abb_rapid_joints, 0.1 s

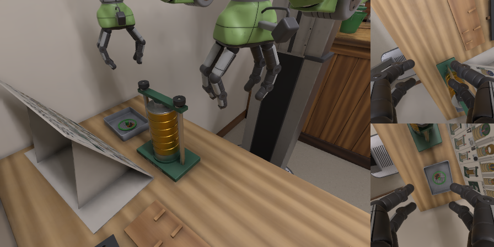R joints 1 11 59 44 117 151 130, 581 -211 261, 0 0 -100, 97 -24 0, 60, tips 18 -38 147, 18 38 147, -18 38 147, -18 -38 147. L joints -4 1 70 47 75 -165 -123, 544 168 283, 0 0 -100, 93 -38 0, 60, tips 19 38 147, 18 -38 147, -18 -38 147, -18 38 147. Torso joints 843. Camera 830 355 464, -51 -61 -60, -75 66 -3
T_ROB_R: MoveAbsJ [1.5,11.3,59.1,43.8,117.4,150.9,129.6], vmax, fine, tool0;
T_ROB_R: g_MoveTo 60.0;
T_ROB_R: Set_thumb [18.5,-37.9,146.9];
T_ROB_R: Set_index [18.4,38.1,146.9];
T_ROB_R: Set_middle [-18.4,38.1,146.8];
T_ROB_R: Set_ring [-18.4,-37.7,146.6];
T_ROB_L: MoveAbsJ [-3.7,1.5,69.8,47.4,75.1,-165.0,-123.3], vmax, fine, tool0;
T_ROB_L: g_MoveTo 59.6;
T_ROB_L: Set_thumb [18.8,37.9,146.6];
T_ROB_L: Set_index [18.4,-37.7,146.9];
T_ROB_L: Set_middle [-18.4,-37.6,146.6];
T_ROB_L: Set_ring [-18.4,38.0,146.5];
Set_torso [843.2];

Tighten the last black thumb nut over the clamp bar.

Stop;
